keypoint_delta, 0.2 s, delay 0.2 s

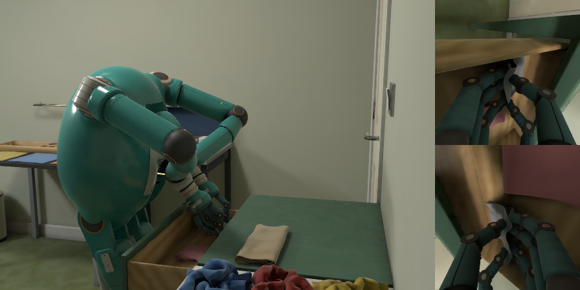R -2 553 1528, 58 81 -3, -79 57 23, 0, tips 0 -9 145, 12 10 145, -12 5 147. L 16 549 1601, 52 81 -26, 79 -58 -22, 0, tips 0 11 145, 12 -6 146, -12 -5 146. Base. Camera 1299, 0 17 98, 100 1 0

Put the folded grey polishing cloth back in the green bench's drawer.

R488515503490509502488507503t500513494i500494497m500488494 L489514504488510505487508505t500489495i500508496m500509496 B500500500
